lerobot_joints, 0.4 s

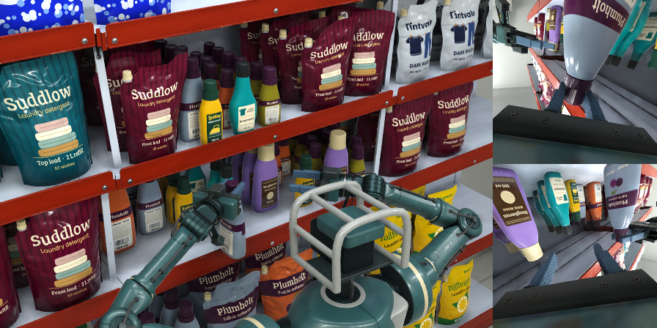R joints 111 79 -71 135 84 -30 35, 402 -152 1225, 71 70 0, -70 71 0, 70. L joints -47 120 88 123 95 -20 32, 403 51 1274, 53 -85 -1, 85 53 0, 33. Torso joints 283. Base. Camera -830 854 2121, 73 -50 -47, -56 -83 0
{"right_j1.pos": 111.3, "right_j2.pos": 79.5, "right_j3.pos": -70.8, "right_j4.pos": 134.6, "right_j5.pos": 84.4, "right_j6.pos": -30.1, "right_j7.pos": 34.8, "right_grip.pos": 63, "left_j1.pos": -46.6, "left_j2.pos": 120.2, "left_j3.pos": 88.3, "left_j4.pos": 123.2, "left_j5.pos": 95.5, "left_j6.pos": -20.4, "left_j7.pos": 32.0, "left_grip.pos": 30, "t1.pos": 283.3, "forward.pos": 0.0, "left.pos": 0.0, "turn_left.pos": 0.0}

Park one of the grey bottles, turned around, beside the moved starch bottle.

{"right_j1.pos": 106.5, "right_j2.pos": 69.5, "right_j3.pos": -65.4, "right_j4.pos": 129.0, "right_j5.pos": 124.3, "right_j6.pos": -25.9, "right_j7.pos": -1.8, "right_grip.pos": 63, "left_j1.pos": -56.6, "left_j2.pos": 126.1, "left_j3.pos": 98.0, "left_j4.pos": 120.2, "left_j5.pos": 129.3, "left_j6.pos": -18.4, "left_j7.pos": -3.0, "left_grip.pos": 0, "t1.pos": 282.5, "forward.pos": 0.1, "left.pos": 0.0, "turn_left.pos": 0.0}
